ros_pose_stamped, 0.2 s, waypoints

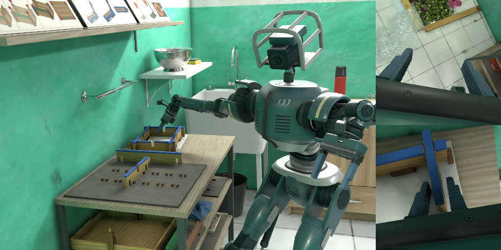R 72 -884 49, 39 -42 -82, -71 -70 2, 28. L 339 415 228, 55 -1 -83, -2 -100 1, 84. Base. Camera 1273 1058 681, -57 -78 -26, -80 59 -3
right_pose: {position: {x: 0.0719, y: -0.8841, z: 0.0487}, orientation: {x: 0.881, y: -0.366, z: 0.273, w: 0.124}}
right_gripper: {position: 0.0283}
left_pose: {position: {x: 0.3393, y: 0.4152, z: 0.2281}, orientation: {x: 0.957, y: -0.007, z: 0.290, w: 0.006}}
left_gripper: {position: 0.0842}
base: {forward: 0.0000, left: 0.0000, turn_left: 0.000}

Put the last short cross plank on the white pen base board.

right_pose: {position: {x: 0.0626, y: -0.8740, z: 0.0691}, orientation: {x: 0.881, y: -0.366, z: 0.274, w: 0.124}}
left_pose: {position: {x: 0.3392, y: 0.4151, z: 0.2280}, orientation: {x: 0.957, y: -0.007, z: 0.290, w: 0.006}}
